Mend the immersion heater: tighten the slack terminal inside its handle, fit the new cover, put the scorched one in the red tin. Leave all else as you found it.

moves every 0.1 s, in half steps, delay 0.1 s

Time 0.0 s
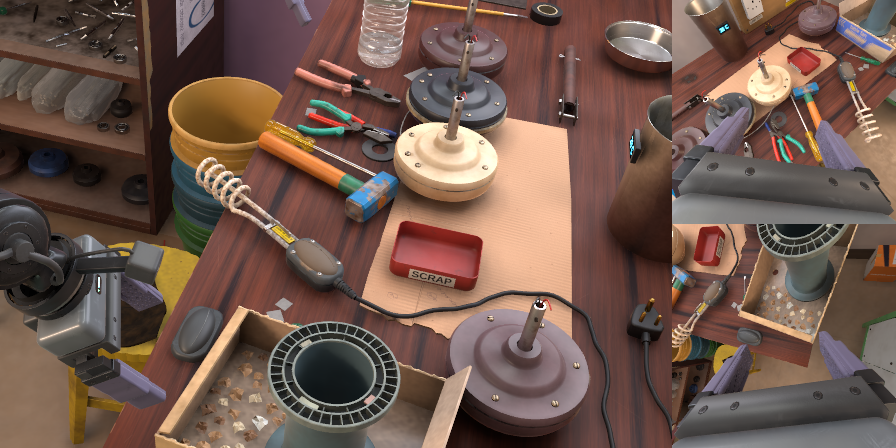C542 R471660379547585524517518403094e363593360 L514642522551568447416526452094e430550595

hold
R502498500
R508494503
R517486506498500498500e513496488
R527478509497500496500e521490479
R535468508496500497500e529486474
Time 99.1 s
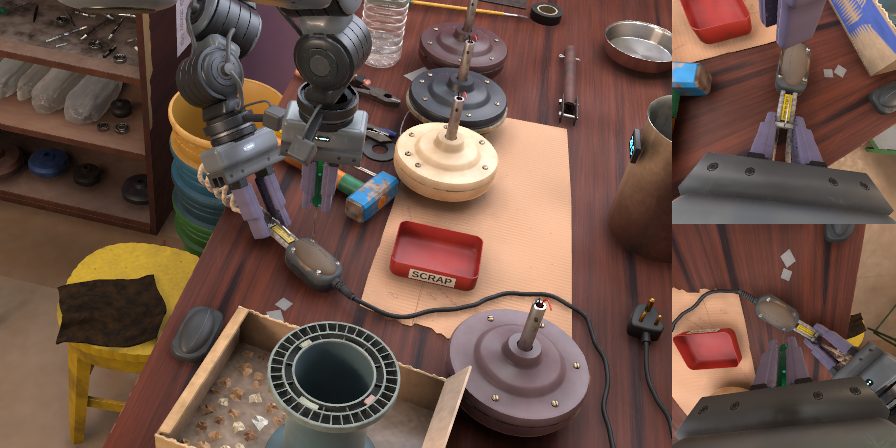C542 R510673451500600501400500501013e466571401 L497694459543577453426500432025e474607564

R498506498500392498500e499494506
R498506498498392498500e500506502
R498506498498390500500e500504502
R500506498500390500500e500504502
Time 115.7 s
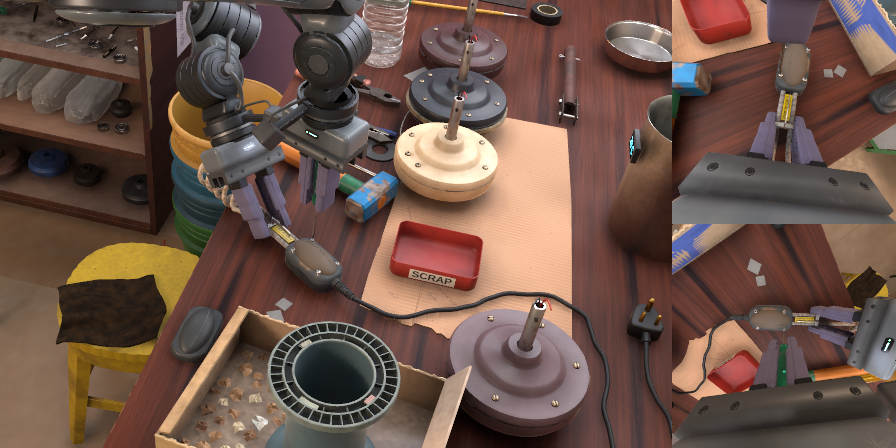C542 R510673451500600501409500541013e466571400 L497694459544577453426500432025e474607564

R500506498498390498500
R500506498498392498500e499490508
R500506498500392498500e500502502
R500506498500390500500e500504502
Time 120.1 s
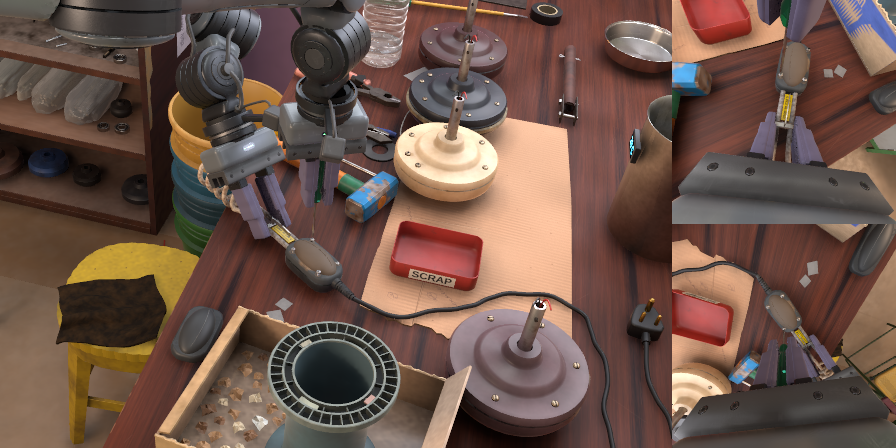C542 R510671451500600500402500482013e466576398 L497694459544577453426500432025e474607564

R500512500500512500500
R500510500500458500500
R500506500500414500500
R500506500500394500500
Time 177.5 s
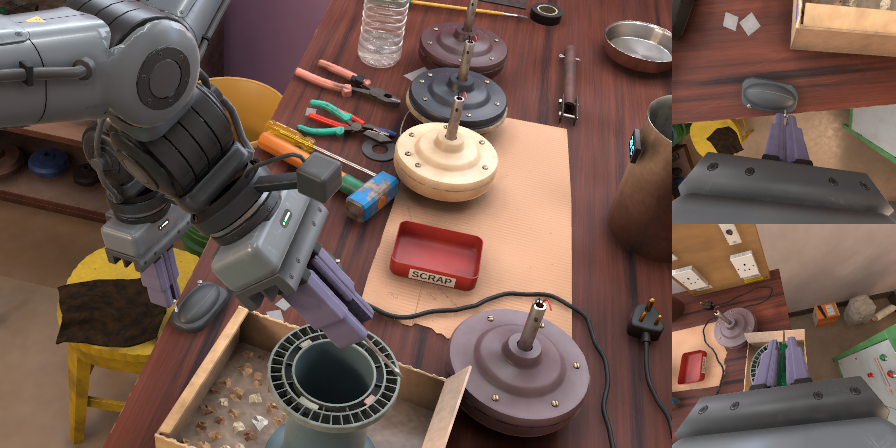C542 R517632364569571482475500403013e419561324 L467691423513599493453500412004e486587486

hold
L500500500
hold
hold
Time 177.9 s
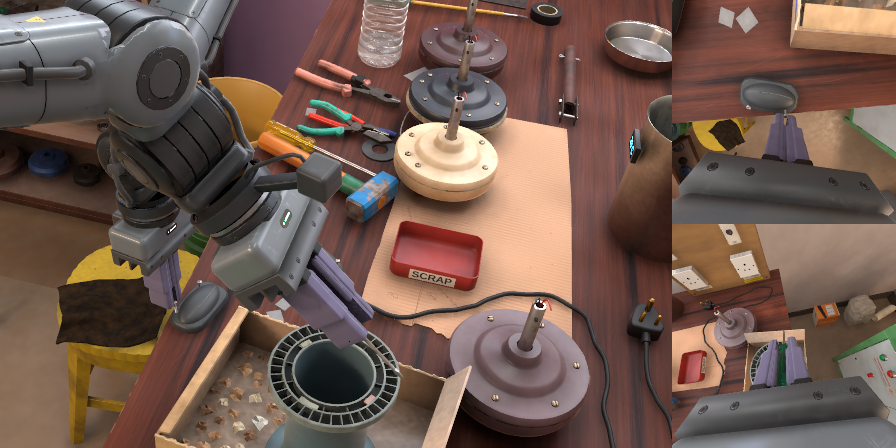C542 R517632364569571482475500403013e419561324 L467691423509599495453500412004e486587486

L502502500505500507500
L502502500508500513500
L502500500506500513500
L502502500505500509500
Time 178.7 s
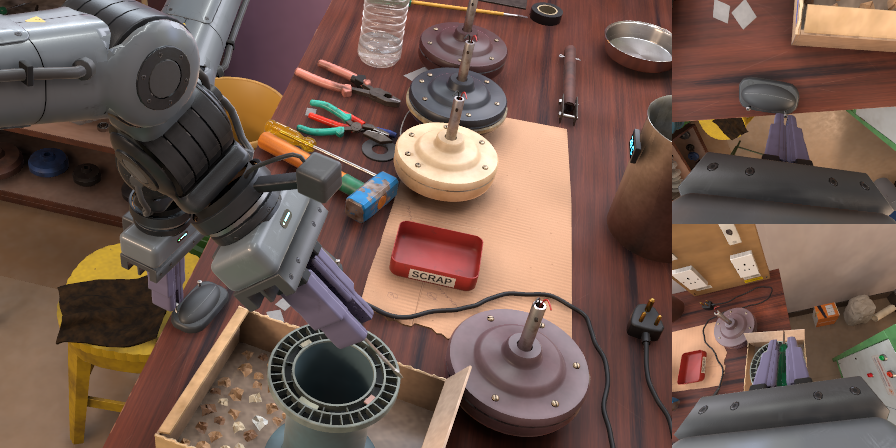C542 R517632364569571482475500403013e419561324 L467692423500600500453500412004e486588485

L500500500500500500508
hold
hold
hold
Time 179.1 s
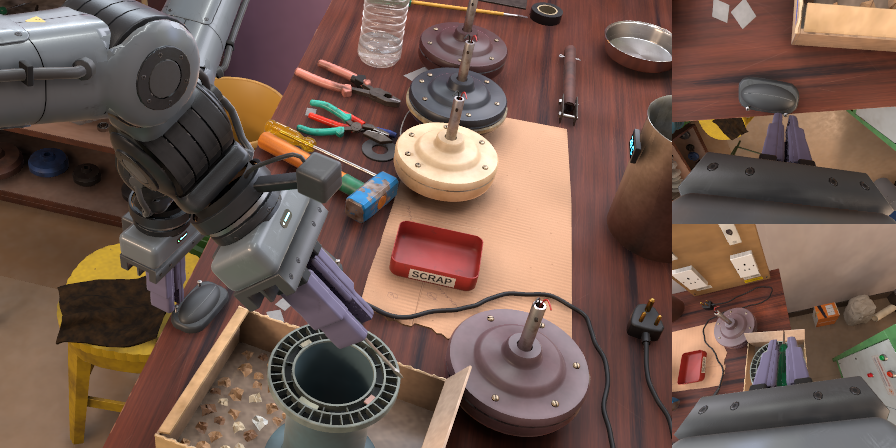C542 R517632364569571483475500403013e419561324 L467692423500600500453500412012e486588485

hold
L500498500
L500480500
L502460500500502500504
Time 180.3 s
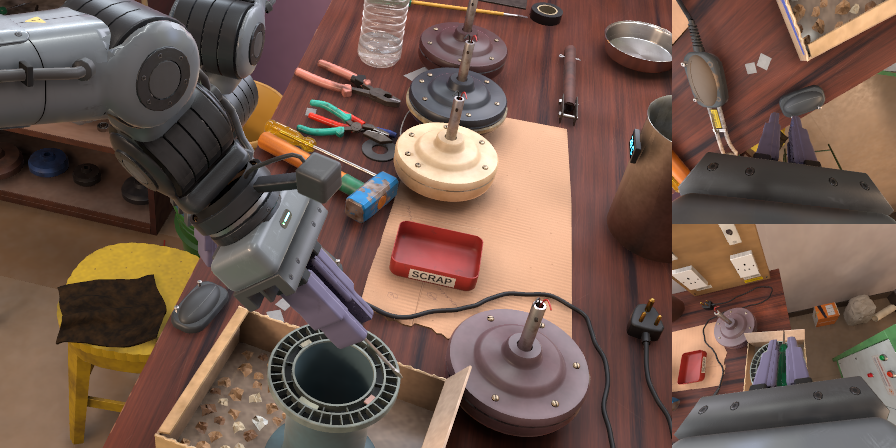C542 R517632364569571483475500403013e419561324 L483680434500600500411500454016e491573497

L573496549500580500500
L571494549500580500500e499460524
L569494548500576500500e499466524
L562496544500570500500e504494530
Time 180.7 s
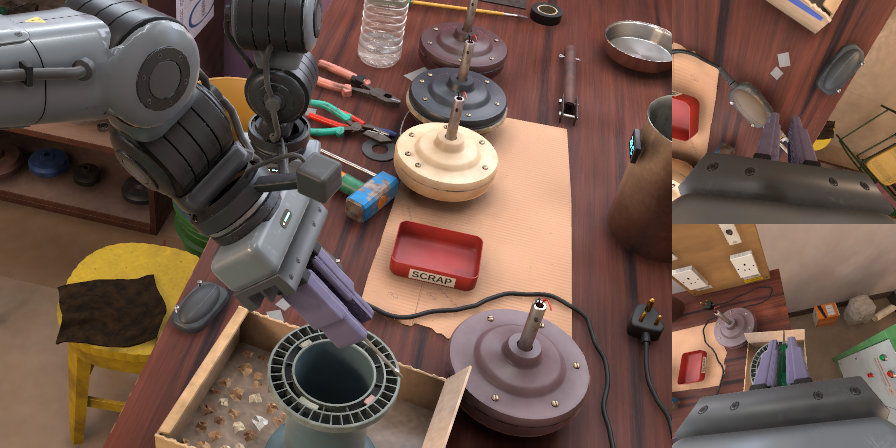C542 R517632364569571483475500403013e419562324 L501679446500600500402500521016e492564505

L551506538500558500500e506512529
L538518527500542500500e505522522
L518528514500524500500e503526506
L504528501e501522496
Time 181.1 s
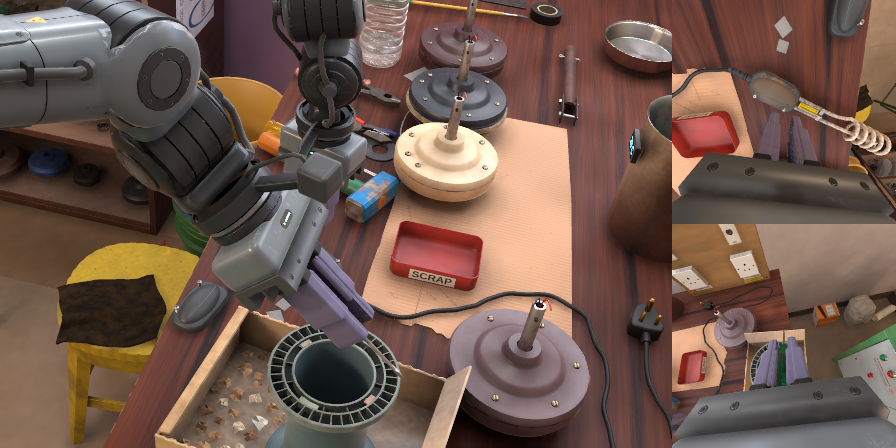C542 R517632364569571483475500403013e419562324 L511682453500600500417500556016e493568510

L500518498e502516498
L500508500
hold
hold
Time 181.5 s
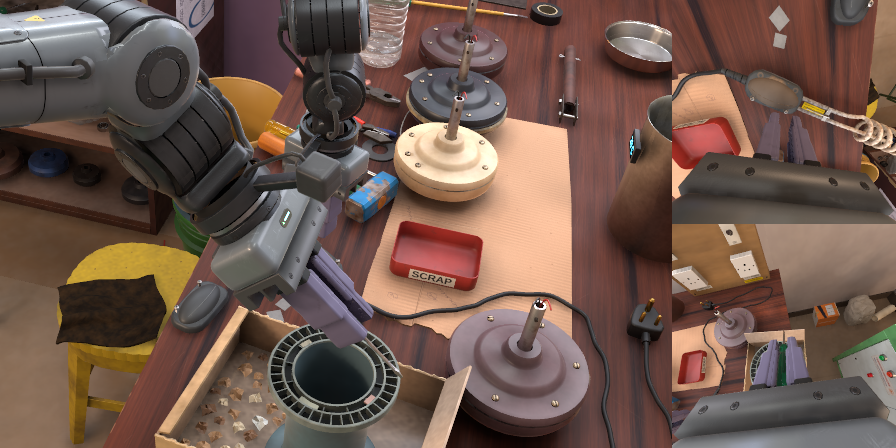C542 R517632364569571483475500403013e419561324 L512685453500600500418500558016e493570510

hold
hold
L498512500
L498524500
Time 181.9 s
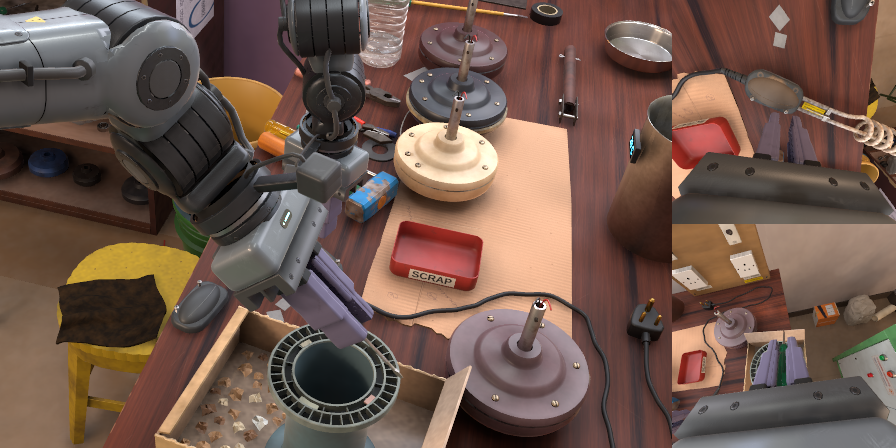C542 R517632364569571483475500403013e419561324 L511686453500600500418500558016e493571509

L498520498
hold
hold
L500500502500500500484
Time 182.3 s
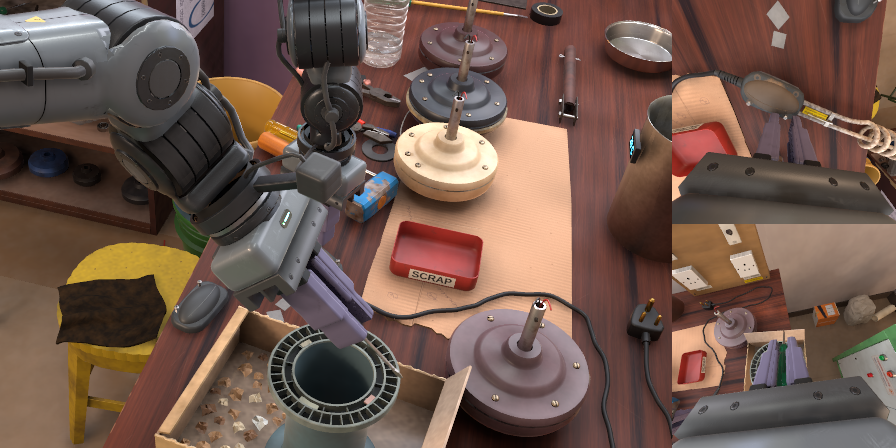C542 R517632364569571483475500403013e419561324 L511688453500600500418500558016e493572509

hold
L500500500
hold
hold
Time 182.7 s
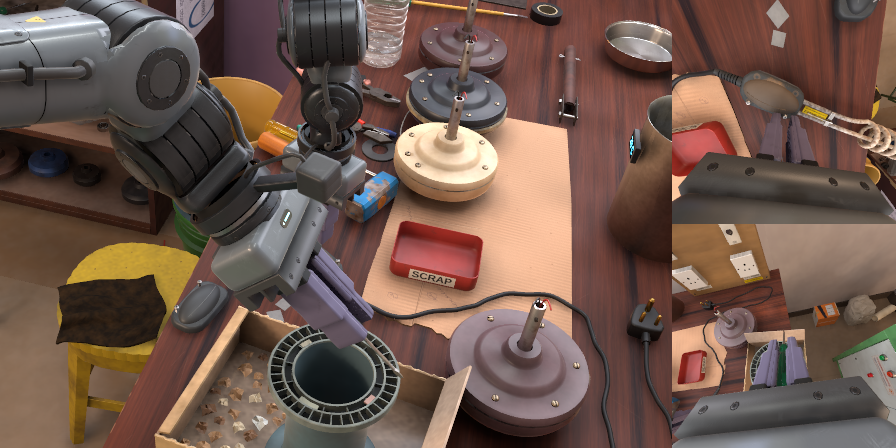C542 R517632364569571482475500403013e419561324 L511688453500600500418500558005e493572509

hold
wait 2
L498498500500474500500
L496498503500448500500
L494500503500440500500
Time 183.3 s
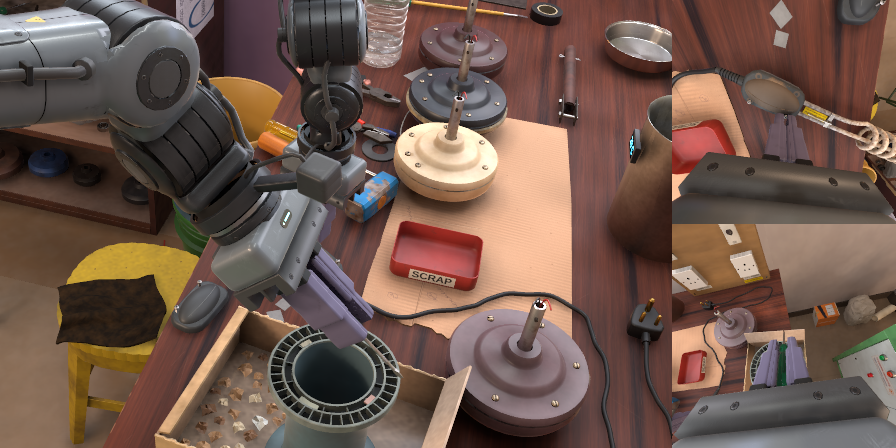C542 R517632364569571483475500403013e419561324 L511688453500600500411500546004e493574510

L494500503500440500500
L494498501500444500500
L494496501500452500500
L496490501500472500500
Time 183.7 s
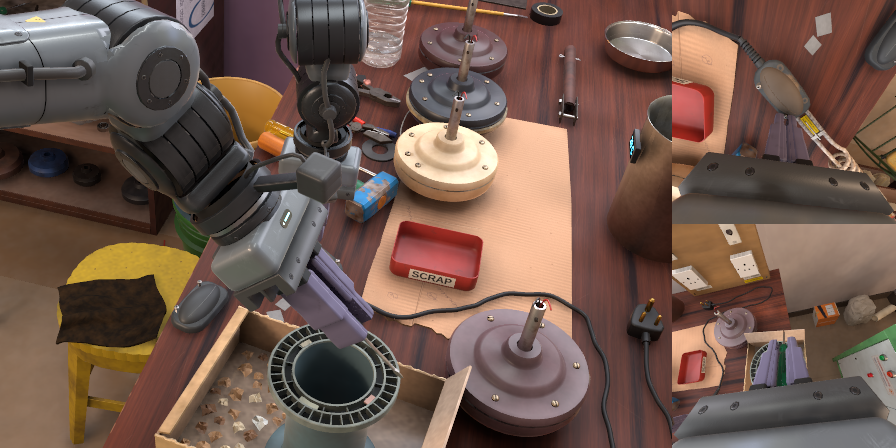C542 R517632364569571483475500403013e419561324 L510688454500600500400500503004e494577513

L498484500
L500482500
L500486500500500500500
L500492500
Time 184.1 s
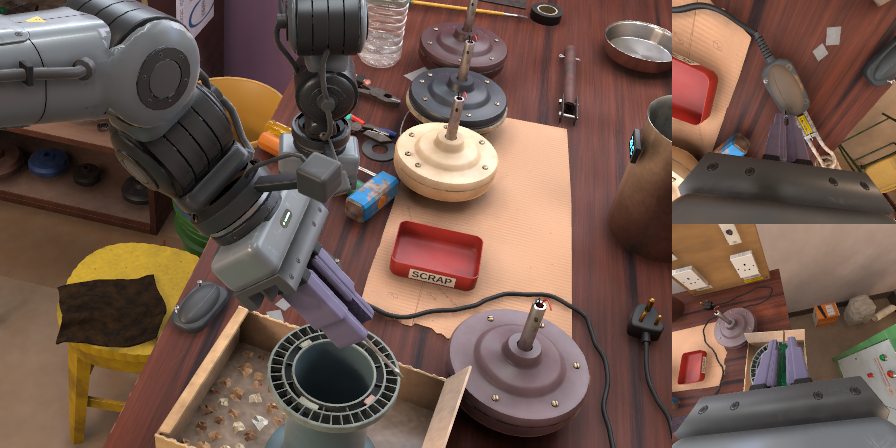C542 R517632364569571483475500403013e419561324 L509685454500600500400500495004e494575515

hold
hold
L500478498500502500500
L495460495500506502500
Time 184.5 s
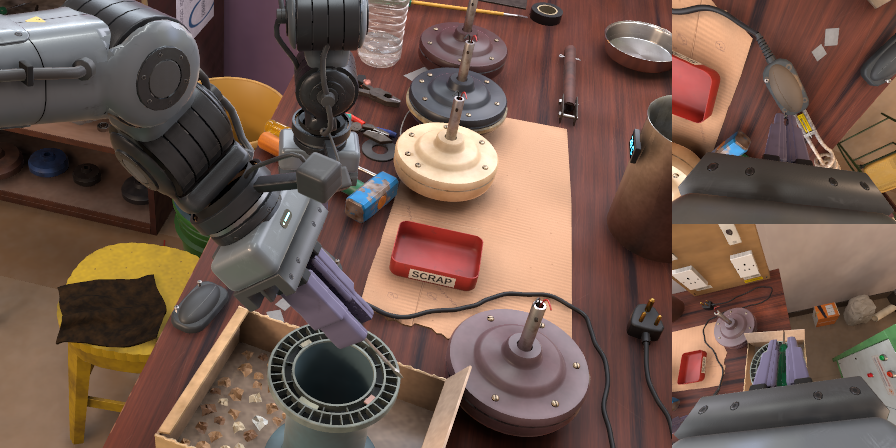C542 R517632364569571482475500403013e419561324 L509684454500600500400500495004e494575515

L483470478497524510500
L468490458492546517500
L456502443489560522500
L449506436483568524500
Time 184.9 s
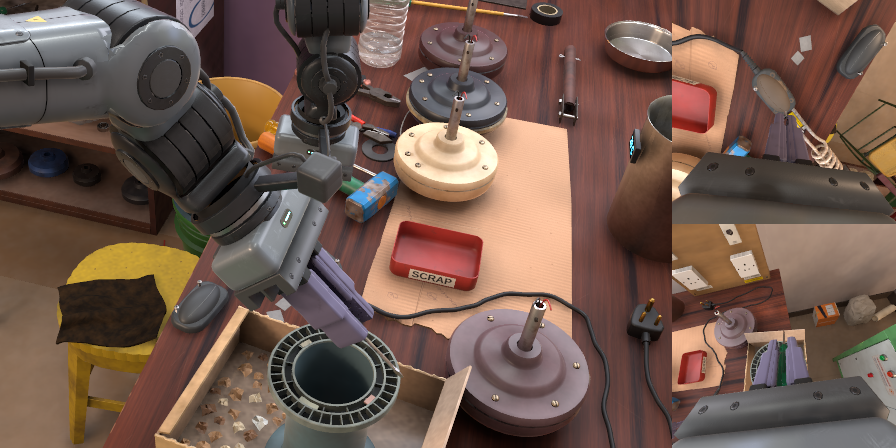C542 R517632364569571482475500403013e419561324 L504678447491600497402492520004e493572510

L447506432479572525500e493506446
L447506434475572523500e491502445
L449506434471570522500e491510449
L451504436466566521500
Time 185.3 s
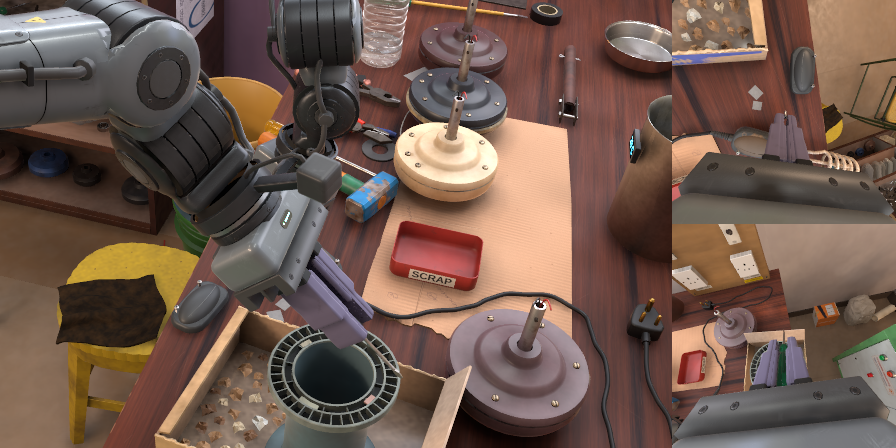C542 R517632364569571482475500403013e419561324 L492680433469595492431483570004e491574498

L454504441466560519500
L461508451470550514500
L473522465479534509500
L483538480487520506500
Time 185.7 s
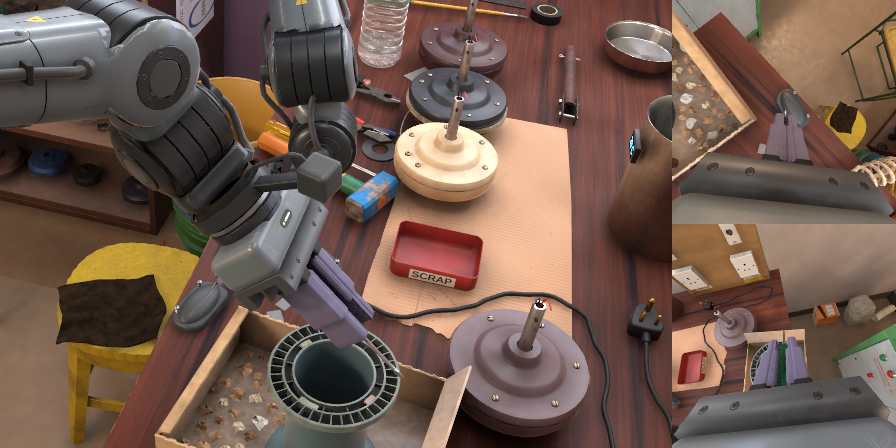C542 R517632364569571482475500403013e419561324 L483681420453587487468497595004e488578489

L493542491
L500534498498502500500
L500518500
L500506500
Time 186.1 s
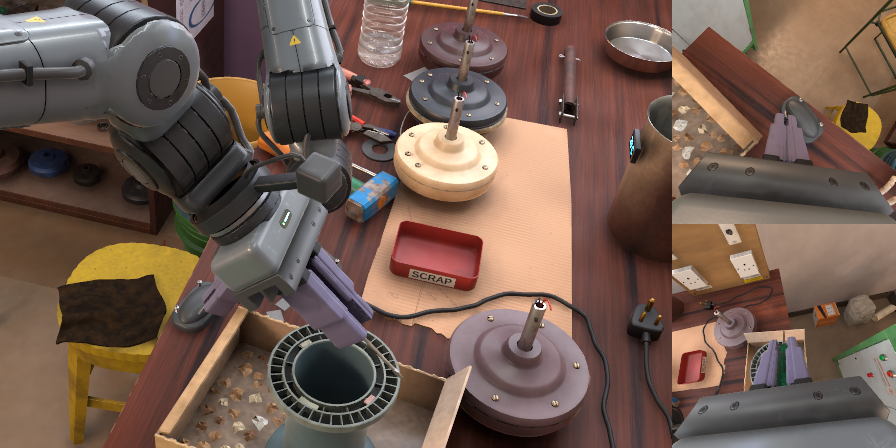C542 R517632364569571482475500403013e419561324 L481689419450586486474500597004e487584486

hold
hold
hold
L498508502
L496514503
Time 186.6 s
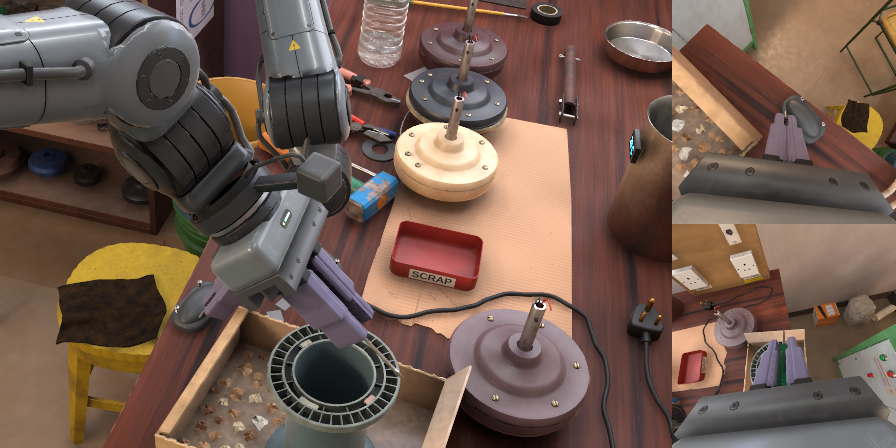C542 R517632364569571483475500403013e419561324 L481690419450586486474500596004e487584486

L498512502
hold
L502502500
L500502500500500498500
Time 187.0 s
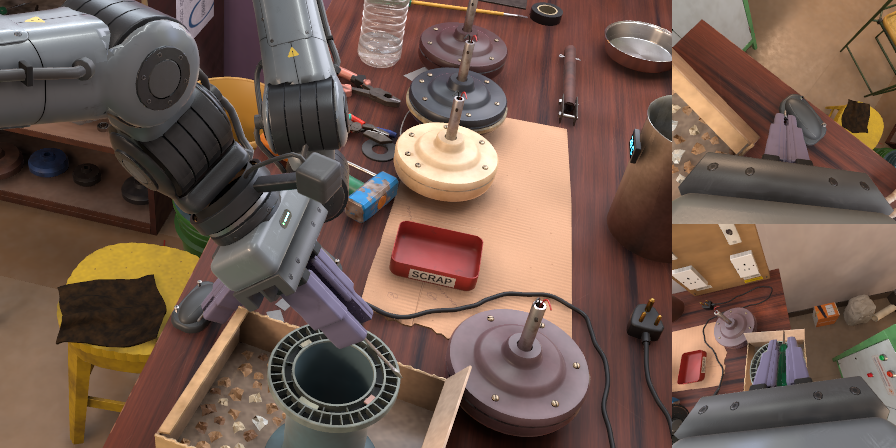C542 R517632364569571482475500403013e419561324 L481692419450586487474500596004e487585486

L500500500503500490500
L500500500506500481500
L500498500507500477500
L498498500507500475500
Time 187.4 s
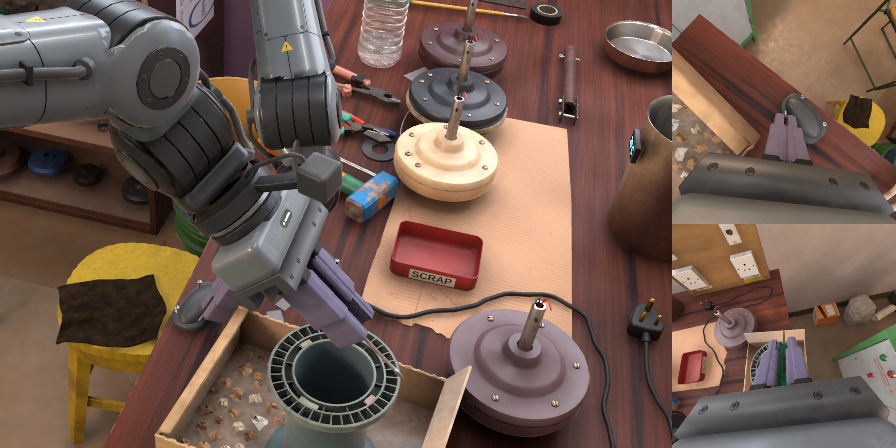C542 R517632364569571483475500403013e419561324 L481692419459590489474500597004e487581485

L498498500509500473500
L498498500509500473500
L498498498507500475500
L496498499505500479500
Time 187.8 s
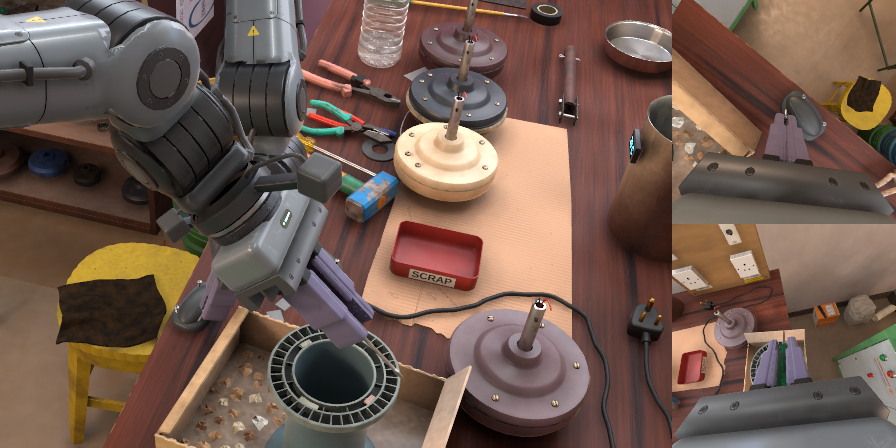C542 R517632364569571482475500403013e419561324 L481691419478597494474500597004e486576482

L496500501504500483500
L498500500504500487500
L498502500
hold
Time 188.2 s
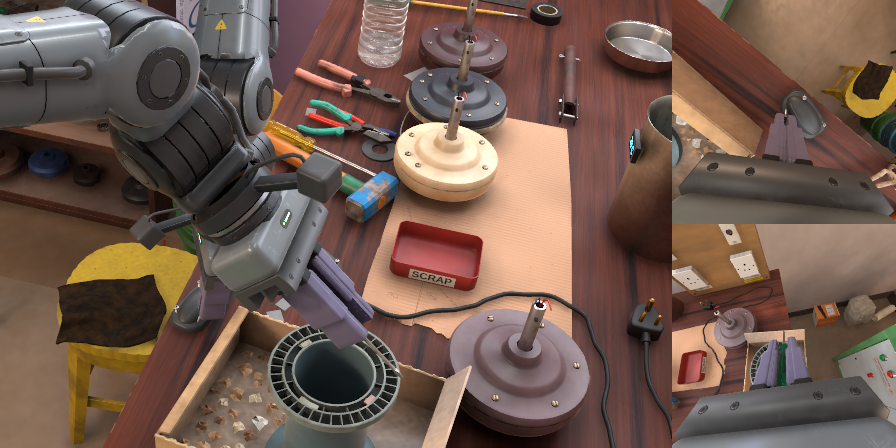C542 R517632364569571482475500403013e419561324 L480691419490599497474500597004e484574479

L500502500500500500500
hold
hold
L500498500497500508500
L502496500494500517500
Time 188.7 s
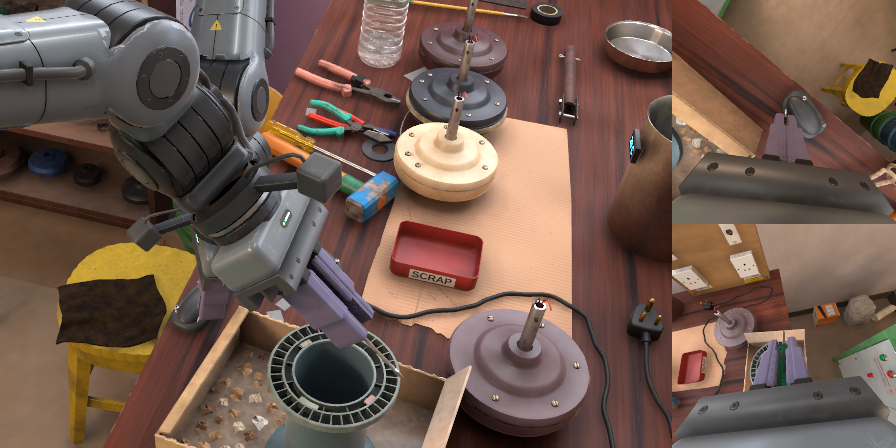C542 R517632364569571482475500403013e419561324 L480690419488599497474500597004e484574480

L504496501493500525500
L504498499490500534500
L504500499492500529500
L504502499495500521500
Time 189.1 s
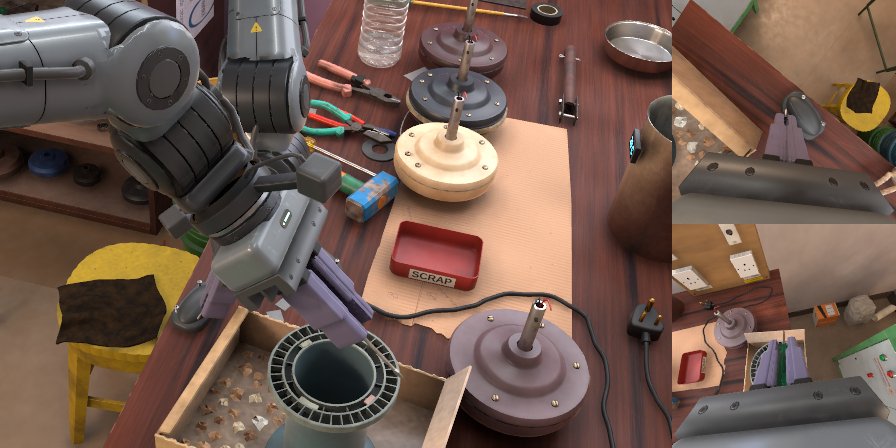C542 R517632364569571483475500403013e419561324 L481690419467594491474500597004e487578485

L502502500497500510500
L500500500
hold
hold
hold
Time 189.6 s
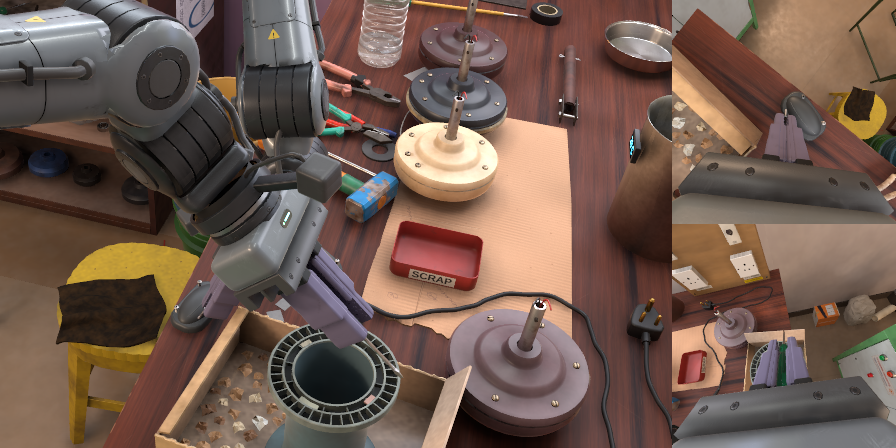C542 R517632364569571483475500403013e419561324 L481690419463592490474500596004e487580485

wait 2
L498504502
L496508503500500498500
L498508502
L500506500
hold
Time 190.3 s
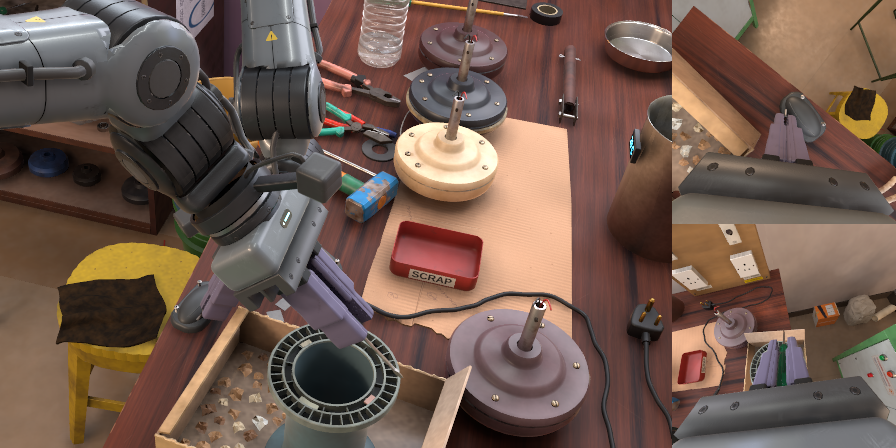C542 R517632364569571483475500403013e419561324 L481691419464593490474500597004e487580485

L500502500502500498500
L500500500503500490500
L500500500506500481500
L500498500507500477500
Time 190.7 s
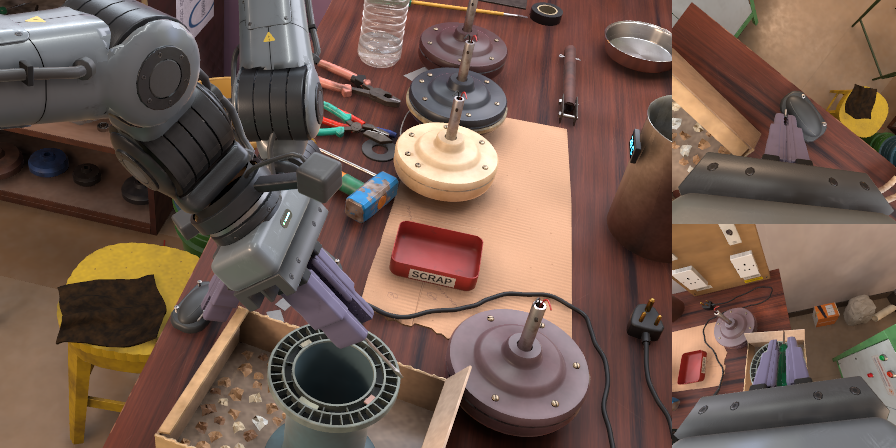C542 R517632364569571483475500403013e419561324 L481691419469595491474500596004e486578484

L498498500507500475500
L498498500507500473500
L498498500509500473500
L496498501509500475500
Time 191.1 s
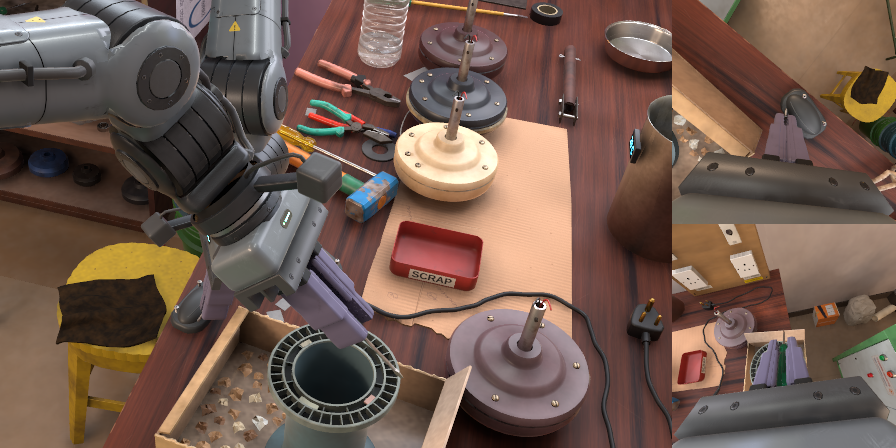C542 R517632364569571483475500403013e419561324 L481691419488599496474500596004e484574479

L496498499505500479500e489498481
L496500499504500483500e494508489
L498502500504500487500e499510492
hold
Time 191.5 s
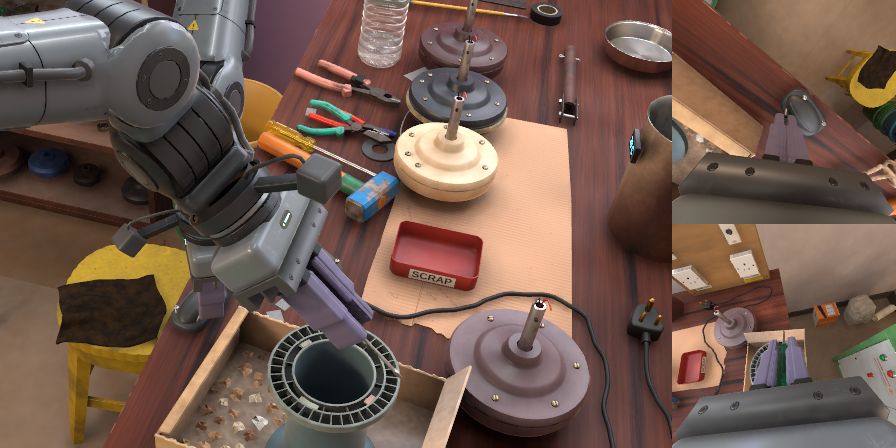C542 R517632364569571483475500403013e419561324 L480690419504600501474500596004e482574476

hold
hold
L498498498502500488500e495506491
L496494499507500475500
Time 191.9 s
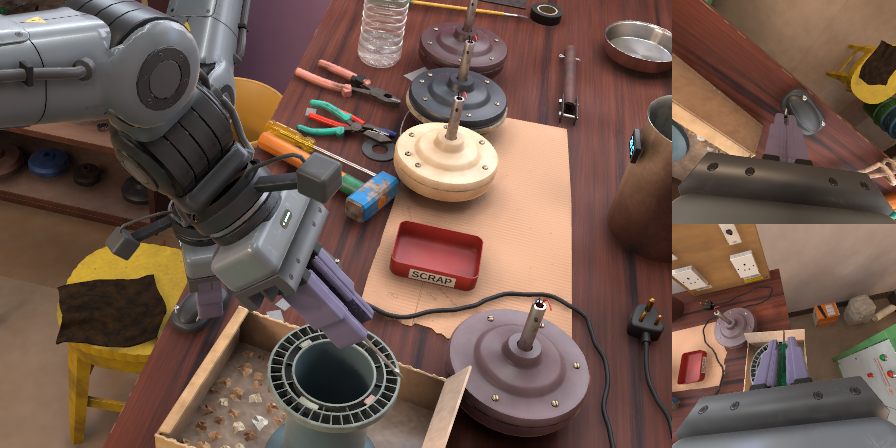C542 R517632364569571482475500403013e419562324 L481690419506600502474500596004e482575475

L494494499509500473500
L498496498507500475500
L500502500504500485500
L500504500502500498500
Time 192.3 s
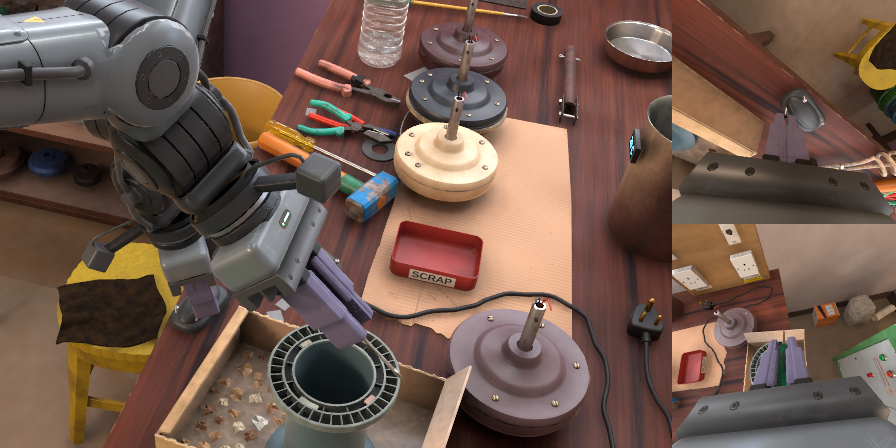C542 R517632364569571482475500403013e419562324 L479689419525597506474500597004e477574468

L500504500497500510500
L500504500495500521500
L500506500493500525500
L500506500491500525500
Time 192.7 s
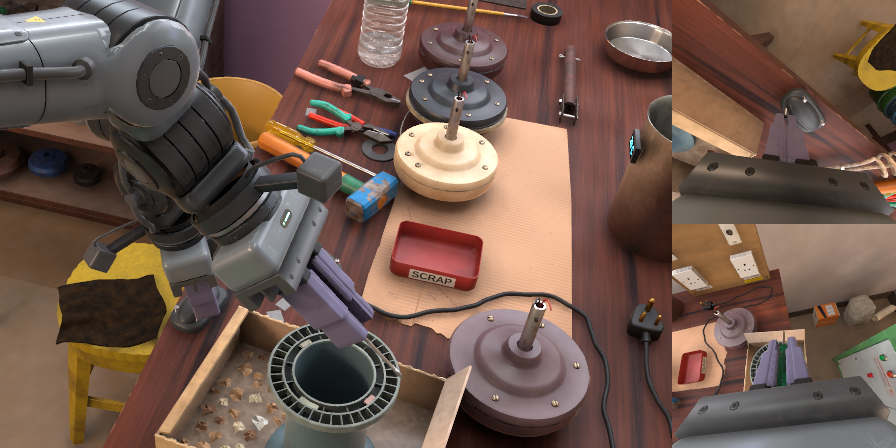C542 R517632364569571483475500403013e419562324 L480690419516599504474500597004e481575473

L498506500491500525500
L498504500493500525500
L498500500495500521500
L500496500494500519500
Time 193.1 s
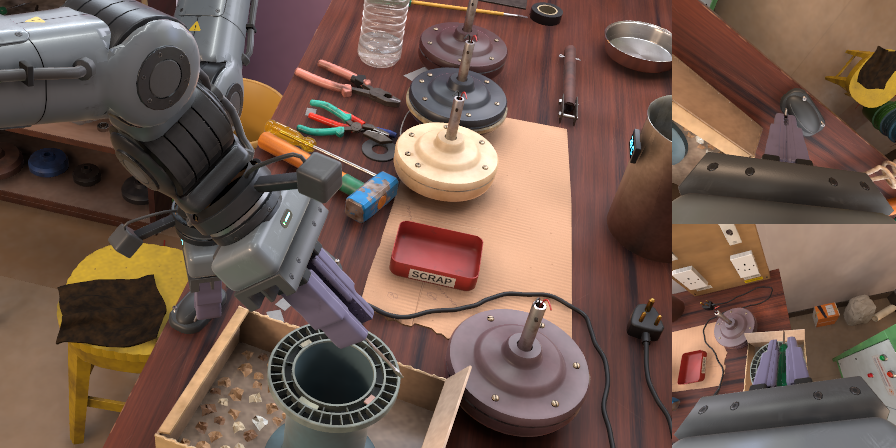C542 R517632364569571483475500403013e419562324 L480690419497600499474500596004e485577480

L504496499491500527500
L506500499489500538500
L506502499489500542500
L506502499489500538500
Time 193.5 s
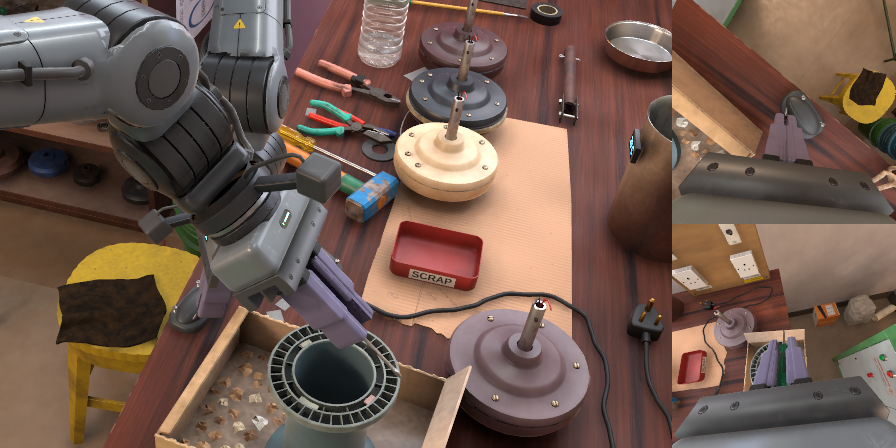C542 R517632364569571483475500403013e419562324 L480690419478597494474500597004e487580485

L504502499492500529500
L502502502494500519500
L500500500497500510500
hold
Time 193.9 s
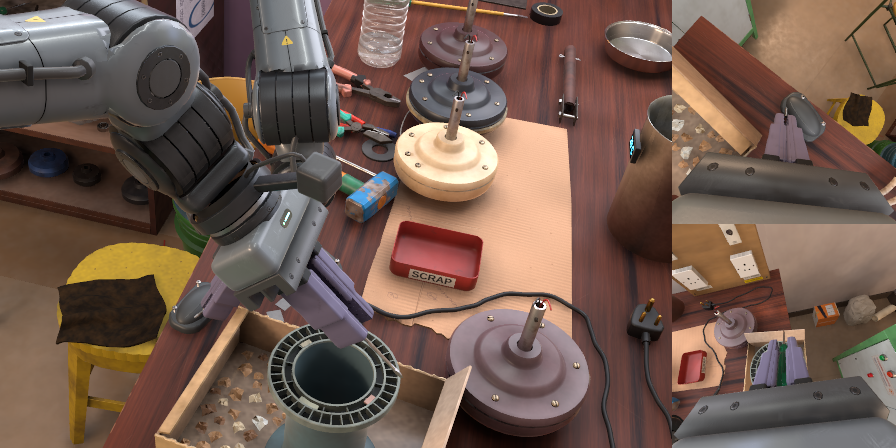C542 R517632364569571482475500403013e419562324 L481690419455589488474500597004e487585487

hold
hold
hold
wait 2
L500504498504500485500
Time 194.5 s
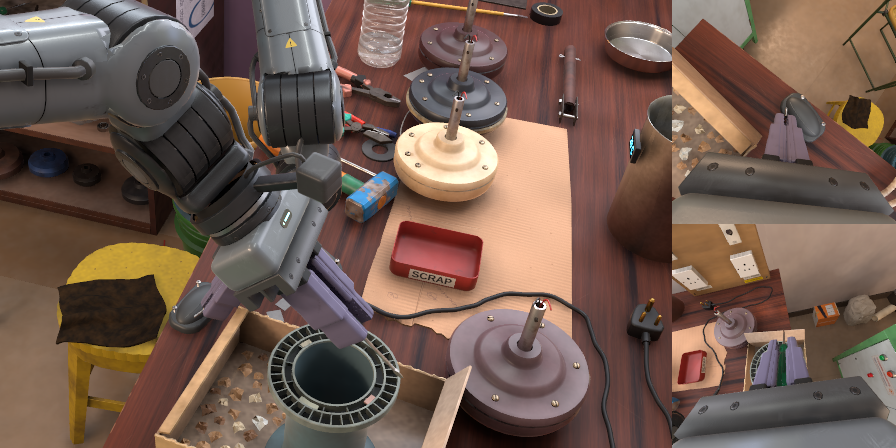C542 R517632364569571483475500403013e419562324 L481690419455588488474500597004e487585487

L500504498508500471500
L500502498508500469500
L500502500507500475500
L500504500504500485500
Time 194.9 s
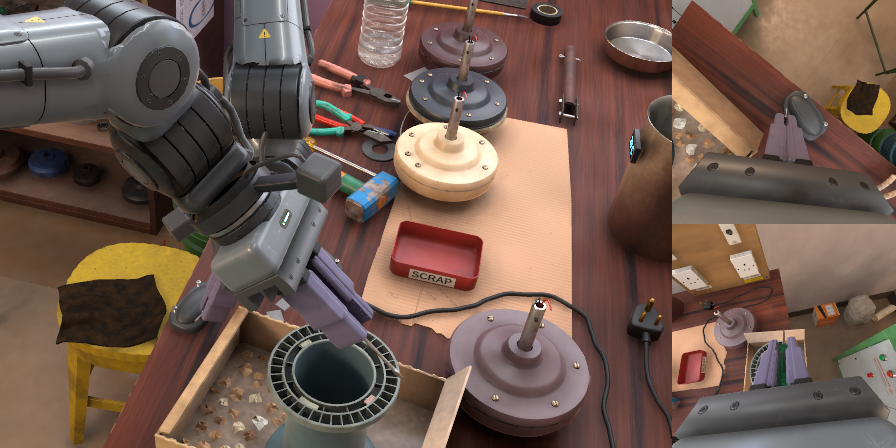C542 R517632364569571483475500403013e419562324 L481691418474596493474500596004e487581485

L500504500
L500504500
L500502500500500498500
L500502500503500490500
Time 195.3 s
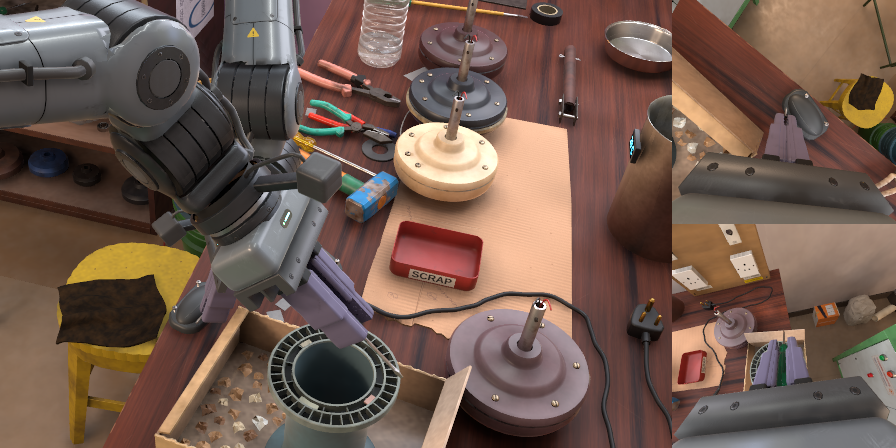C542 R517632364569571483475500403013e419562324 L481691418477597493474500597004e487581484

L500500500506500481500
L498498500507500477500
L498498500507500473500
L498498498509500473500
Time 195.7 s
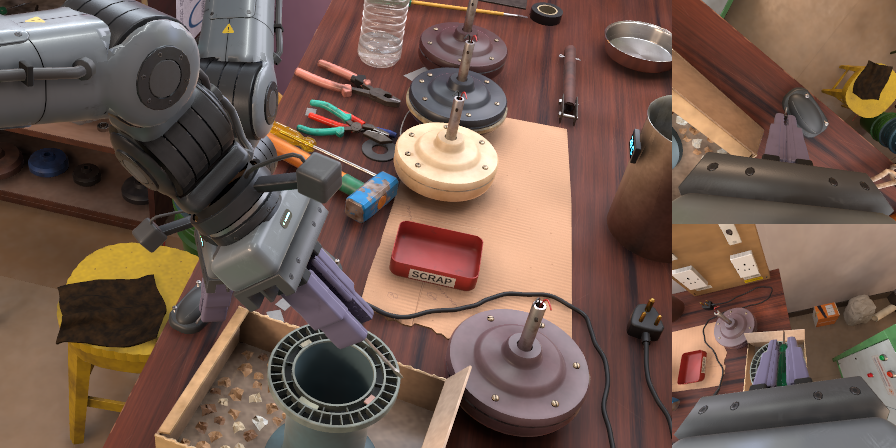C542 R517632364569571482475500403013e419562324 L481691418493600498474501597004e485577481

L498498498509500473500
L498498498507500475500
L496500501505500479500e489508479
L496500501506500483500
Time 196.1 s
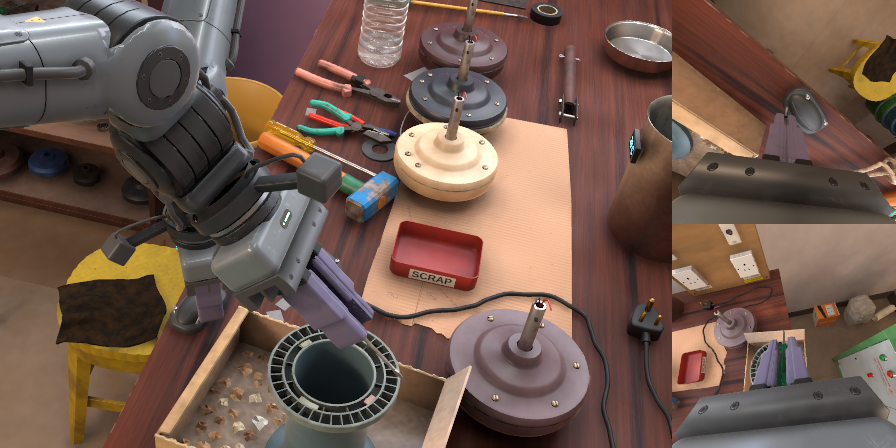C542 R517632364569571482475500403013e419562324 L480690418511599502474500597004e482575475

L496502501504500487500e492516487
L498502498
hold
hold
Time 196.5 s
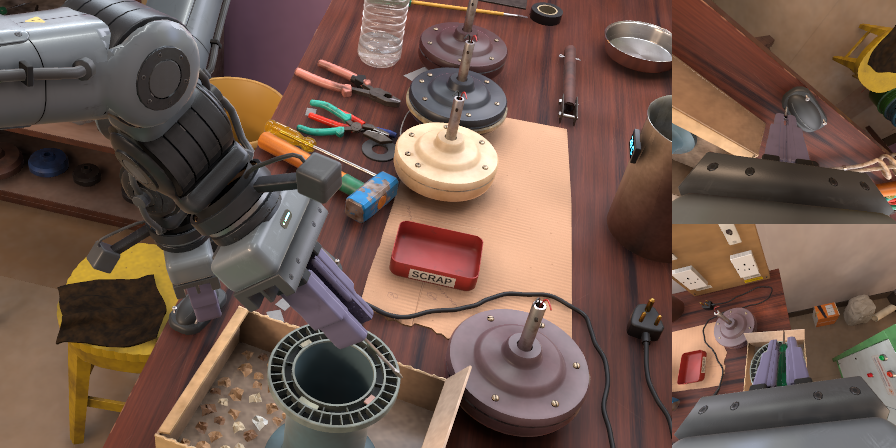C542 R517632364569571483475500403013e419561324 L480690418518598505474500597004e480578472

L500500500501500494500
L500496498502500488500e492510487
L498496498504500487500
L498498500505500489500e490514485
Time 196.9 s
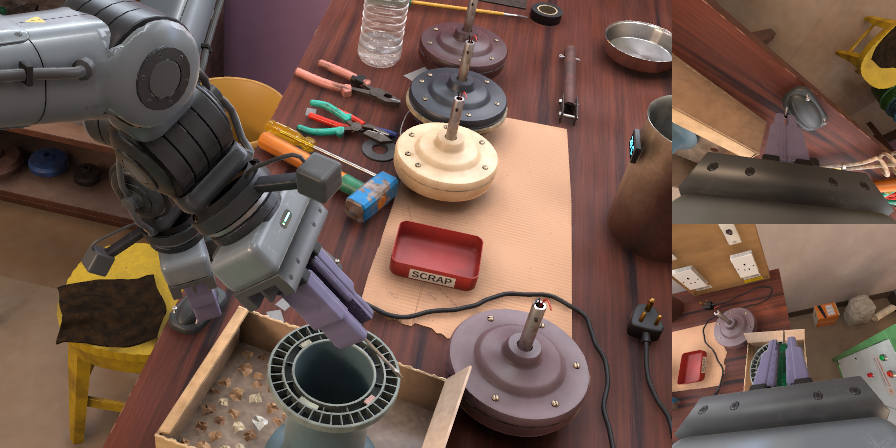C542 R517632364569571482475500403013e419561324 L480689418524597506474500597004e479579471

L500502500503500492500
L500506500500500498500
L500506500498500512500
L500508500493500523500
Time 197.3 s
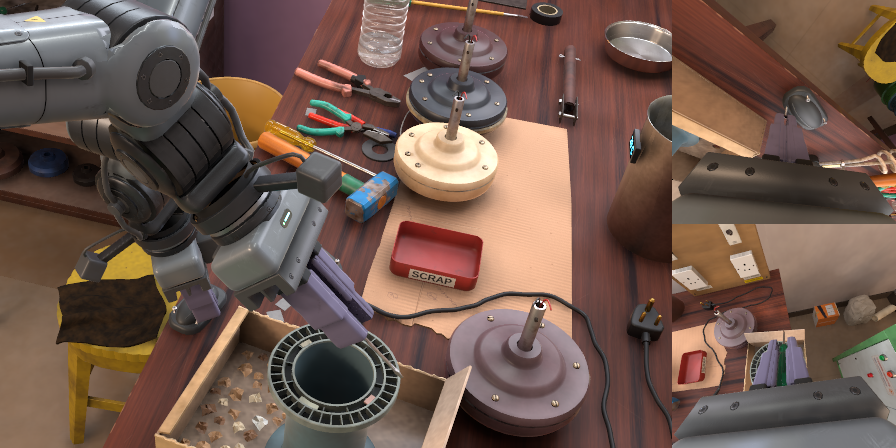C542 R517632364569571483475500403013e419561324 L480689418527596507474500597004e478580469

L498508500491500527500
L498508500492500529500
L496508501492500529500
L496506501490500530500e519508534
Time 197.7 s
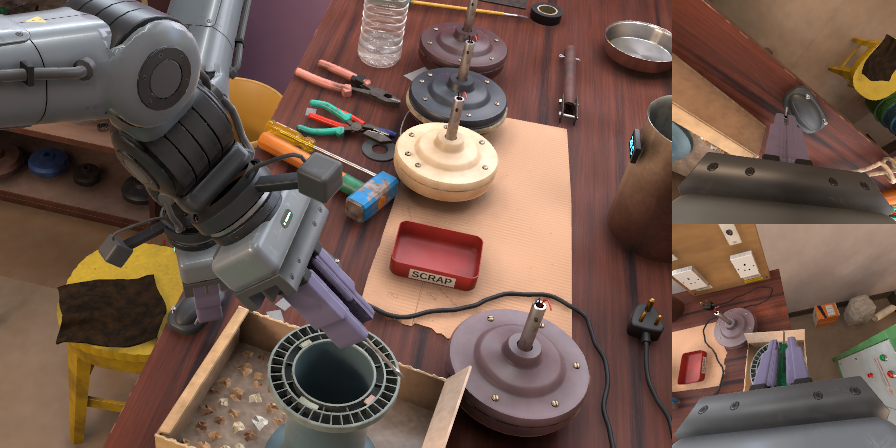C542 R517632364569571483475500403013e419561324 L480690418504600501474500596004e484582479

L496506501490500530500
L500504500492500529500
L502498500493500525500
L502492500493500523500
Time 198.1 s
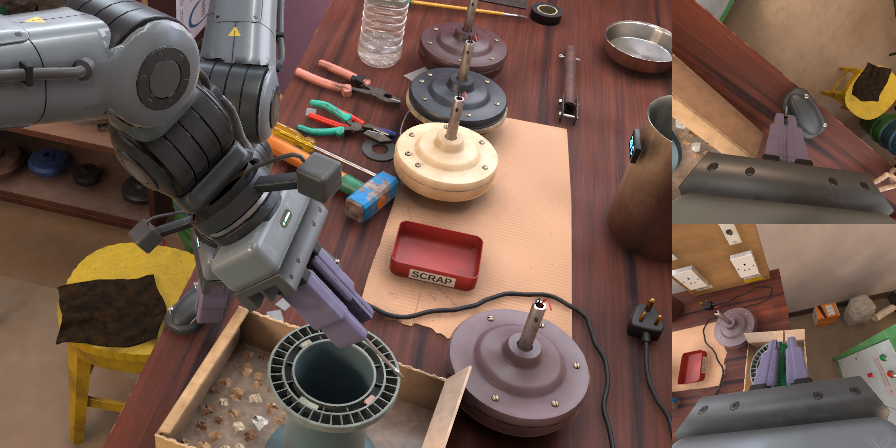C542 R517632364569571482475500403013e419561324 L480691418483598495474500596004e487584485

L502496502492500531500
L504500501489500538500
L504500501490500532500
L502500502493500523500
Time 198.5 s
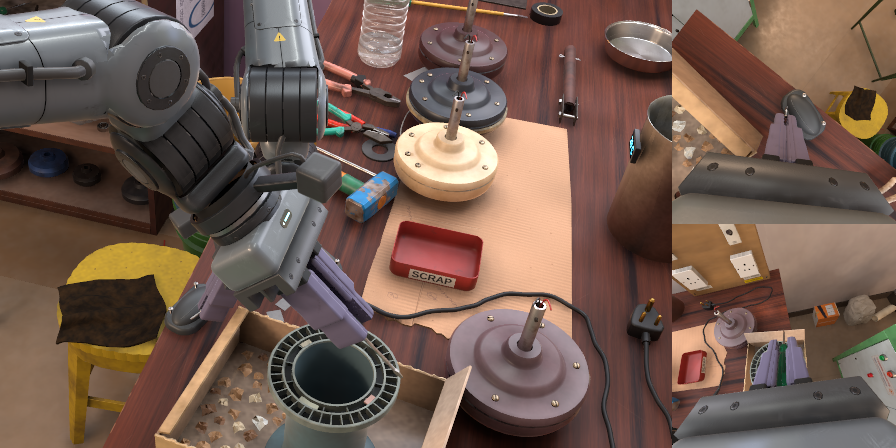C542 R517632364569571483475500403013e419561324 L481690418460591489474500596004e487588488

hold
hold
hold
hold
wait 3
